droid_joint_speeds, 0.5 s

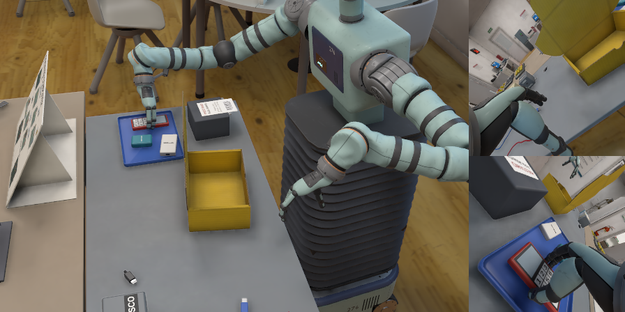R joints 51 31 -6 65 102 -109 -41, 593 -237 18, 12 -2 -99, 8 100 -1, 49, tips 13 8 105, 18 69 105, 4 70 105. L joints -22 76 35 131 92 -80 52, 373 419 142, 0 0 -100, -100 0 0, 81, tips 13 10 103, 18 -89 104, 3 -89 105. Torso joints 221. Base. Camera 835 1246 1025, -27 -74 -61, -94 34 0

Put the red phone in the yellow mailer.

[0.08, 0.15, -0.10, 0.41, 0.29, -0.19, 0.55, 0.58, 0.000, 0.003, 0.000, 0.000, -0.006, 0.000, 0.000, -0.005, 0.000, 0.00, 0.00, 0.00, 0.00, 0.00, 0.00, 0.00, 0.00, 0.000, 0.000, 0.000, 0.000, 0.000, 0.000, 0.000, 0.000, 0.000, 0.000, 0.000, 0.000, 0.000]
